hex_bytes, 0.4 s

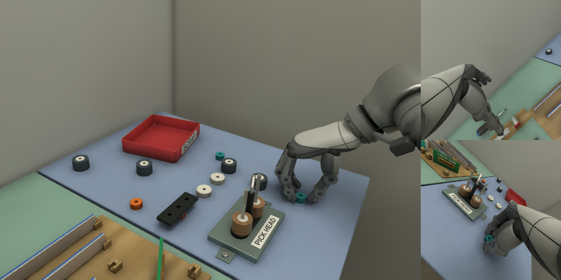R 184 353 466, -2 100 0, -94 -2 33, 17, tips 16 33 135, 25 65 135, 6 67 135, -11 61 131. L -327 119 156, 0 100 0, 74 0 -68, 104, tips 9 10 133, 25 -112 135, 6 -113 135, -11 -113 131. Base. Camera 1220, 3 48 88, 100 -5 0

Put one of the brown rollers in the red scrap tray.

87185354C80C7ED7C69FB7F07868007FF8997FF80089980C7FF8D67FF800800800800800800000800800800800800800800800800800800800800800800
